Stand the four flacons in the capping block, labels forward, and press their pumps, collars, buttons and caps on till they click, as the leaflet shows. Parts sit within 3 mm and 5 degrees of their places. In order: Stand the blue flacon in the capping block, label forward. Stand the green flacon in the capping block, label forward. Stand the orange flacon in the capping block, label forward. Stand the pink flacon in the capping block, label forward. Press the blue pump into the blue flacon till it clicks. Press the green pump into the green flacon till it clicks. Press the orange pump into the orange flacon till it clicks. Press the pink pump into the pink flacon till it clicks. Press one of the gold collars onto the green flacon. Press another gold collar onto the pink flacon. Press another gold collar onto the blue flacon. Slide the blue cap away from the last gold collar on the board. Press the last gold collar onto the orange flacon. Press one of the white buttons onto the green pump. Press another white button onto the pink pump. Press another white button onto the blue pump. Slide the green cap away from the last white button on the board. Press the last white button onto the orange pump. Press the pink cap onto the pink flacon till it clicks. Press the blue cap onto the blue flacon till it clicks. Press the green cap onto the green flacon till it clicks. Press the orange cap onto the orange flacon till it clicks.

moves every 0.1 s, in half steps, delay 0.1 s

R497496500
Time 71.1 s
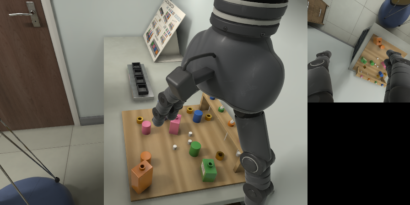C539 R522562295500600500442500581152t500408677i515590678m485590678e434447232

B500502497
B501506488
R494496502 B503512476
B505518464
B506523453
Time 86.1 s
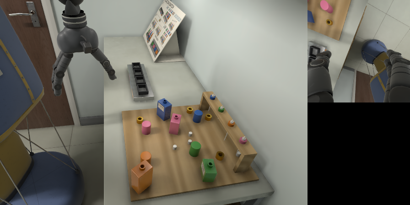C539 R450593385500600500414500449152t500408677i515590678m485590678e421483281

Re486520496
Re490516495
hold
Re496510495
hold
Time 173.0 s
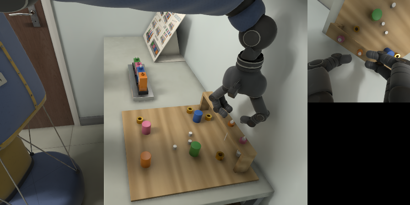C539 R569604360512599502430507571034t500471658i515528660m485528660e455507316

hold
R497512503498500510500t500506500i500495500m500495500
R498524501496500517500
R501528504495500515500i500495500m500495500
R500522503496500511500t500503500i500495500m500495500
R496512501498502507500i500495500m500495500
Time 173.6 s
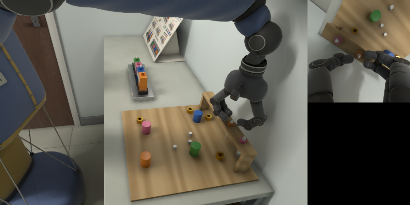C539 R569609360503600501430502571024t500476658i515523660m485523660e459510324

R496506501t500502500i500495500m500495500
R497502500498500501500t500503500i500495500m500495500
Rt500504500i500495500m500495500
Rt500504500i500495500m500495500
Rt500504500i500495500m500495500
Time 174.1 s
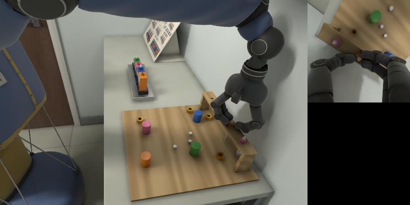C539 R569611359500600500430500571014t500480659i515516660m485516660e461512328

Rt500499500i500499500m500495500
Rm500495500
Ri500501499m500495500
Rt500503499i500498499m500500499
Rt500505498i500496498m500500498
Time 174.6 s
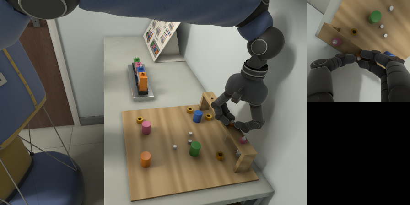C539 R569611359500600500430500572009t500480659i515514660m485509660e461512328

Rm500500499
R497496503
R496484501502500493500
R493470501502500485500i500496498m500498499
R487462498504500480500t500503499i500495498
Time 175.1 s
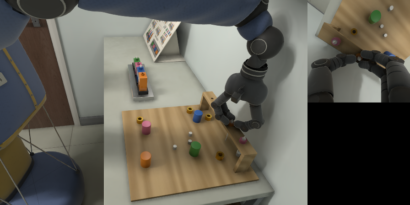C539 R569610360501600500430501572007t500482658i515514660m485510660e460511326

R486464499504500480500
R487464501504500480500
R486466502505500482500
R482466500505500482500e465484442
R479468497504500483500
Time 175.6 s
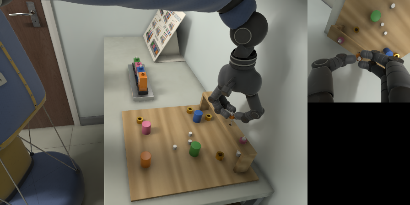C539 R567601359519598503431511572006t500483658i515513660m485509659e450505307

R477468499504500483500
R477470499504500483500
R476470500504498486500
R473470508501496492500
R458476531496488498500
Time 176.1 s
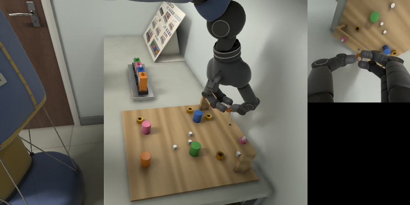C539 R561593358534594506434519572006t500483658i515513660m485509659e440500293

R445482556491480505500
R434484574489474509500e495470539
R427486583488470511500t500504499i500495497m500498500e495466549
R424486583488468511500e495468549
R424486583489468512500t500505498i500494497
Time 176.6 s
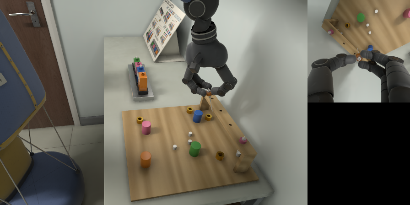C539 R546589373530595505420522557006t500483658i515513660m485509659e436492299

R425486582489468512500
R427486580491468514500m500497499
R425488584491468514500i500493496e498474558
R425486584492468512500e495474561
R422486584493468514500t500504498e495478558
